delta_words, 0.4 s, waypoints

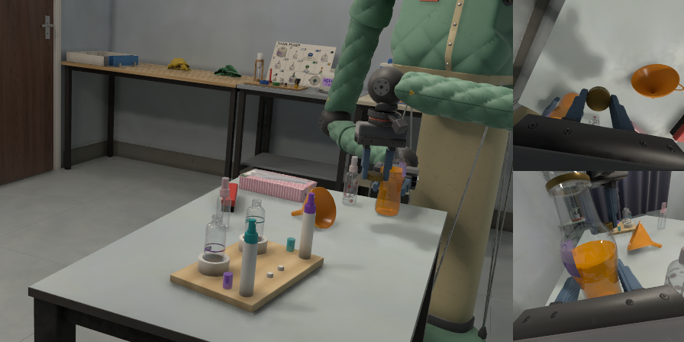R 367 377 1407, -36 14 -92, -93 0 36, 58. L 309 326 1331, 1 100 0, -100 1 -3, 40. Base. Camera 449, 2 25 97, 100 -9 0

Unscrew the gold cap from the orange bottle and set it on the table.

R right 0 close 4 L left 7 down 89 near 10 cw 8 close 6 B500500500
